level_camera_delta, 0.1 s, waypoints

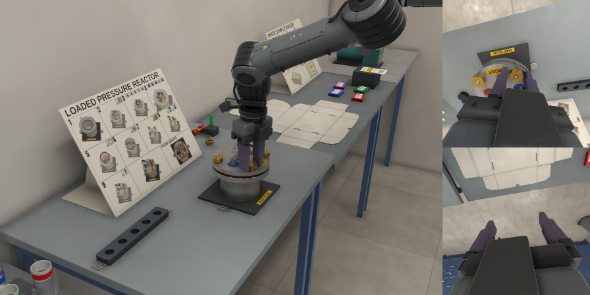R 520 411 1673, 0 100 0, 46 0 89, 94. L 81 565 1096, 0 100 0, -78 0 -63, 36. Base. Camera 1510, 0 43 90, 100 -1 0

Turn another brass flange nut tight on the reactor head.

R500500500 L500501500500394500500 B499500500
